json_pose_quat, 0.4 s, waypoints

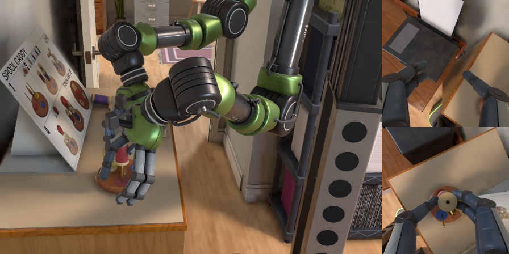R 441 367 1105, 19 31 -93, 98 -13 15, 23, tips 0 -20 145, 12 20 146, -12 21 146. L 387 583 1158, 35 35 -87, 71 -71 0, 67, tips 0 43 145, 12 -42 146, -12 -42 146. Base. Camera 173 1203 1629, 12 -87 -47, -99 -16 5
{"right": {"position": [0.441, 0.367, 1.105], "rotation": [0.054, -0.732, -0.655, -0.177], "gripper": 0.023, "thumb": [0.000, -0.020, 0.145], "index": [0.012, 0.020, 0.146], "middle": [-0.012, 0.021, 0.146]}, "left": {"position": [0.387, 0.583, 1.158], "rotation": [0.098, -0.893, -0.369, -0.239], "gripper": 0.067, "thumb": [0.000, 0.043, 0.145], "index": [0.012, -0.042, 0.146], "middle": [-0.012, -0.042, 0.146]}, "base": [0.000, 0.000, 0.000]}

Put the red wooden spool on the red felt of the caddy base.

{"right": {"position": [0.442, 0.366, 1.060], "rotation": [0.054, -0.732, -0.655, -0.178], "gripper": 0.008, "thumb": [0.000, -0.007, 0.141], "index": [0.012, 0.011, 0.143], "middle": [-0.012, 0.008, 0.141]}, "left": {"position": [0.387, 0.583, 1.157], "gripper": 0.068, "index": [0.012, -0.041, 0.146], "middle": [-0.012, -0.041, 0.146]}}
